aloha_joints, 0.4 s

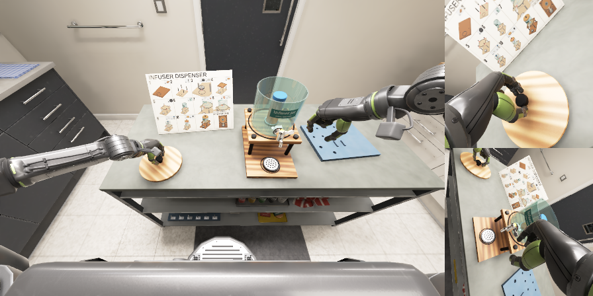R joints 85 83 -69 124 92 -66 -5, 412 -294 278, 13 -12 -98, 71 71 0, 22, tips 15 22 124, 15 72 126, 7 44 74, -10 40 66, -22 39 60. L joints 74 66 -100 110 42 -45 59, 479 288 49, -2 0 -100, -99 12 2, 33, tips 15 -23 124, 24 -70 126, 6 -71 125, -10 -40 66, -21 -39 59. Torso joints 461. Base. Head 0 52. Camera 97 0 603, 62 0 -78, 0 -100 0
[1.290, 1.156, -1.746, 1.916, 0.740, -0.781, 1.023, 0.34, 0.015, -0.023, 0.124, 0.024, -0.070, 0.126, 0.006, -0.071, 0.125, -0.010, -0.040, 0.066, -0.021, -0.039, 0.059, 1.479, 1.445, -1.198, 2.165, 1.601, -1.148, -0.095, 0.22, 0.015, 0.022, 0.124, 0.015, 0.072, 0.126, 0.007, 0.044, 0.074, -0.010, 0.040, 0.066, -0.022, 0.039, 0.060, 0.461, 0.000, 0.000, 0.000, 0.001, 0.899]

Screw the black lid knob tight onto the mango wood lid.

[1.173, 0.946, -1.583, 1.915, 0.601, -1.476, 1.833, 0.34, 0.015, -0.023, 0.124, 0.024, -0.070, 0.125, 0.006, -0.071, 0.125, -0.010, -0.040, 0.066, -0.021, -0.039, 0.059, 1.478, 1.444, -1.199, 2.164, 1.601, -1.148, -0.096, 0.23, 0.015, 0.022, 0.124, 0.015, 0.072, 0.126, 0.007, 0.044, 0.075, -0.010, 0.040, 0.065, -0.021, 0.039, 0.060, 0.461, 0.000, 0.000, 0.000, 0.000, 0.898]
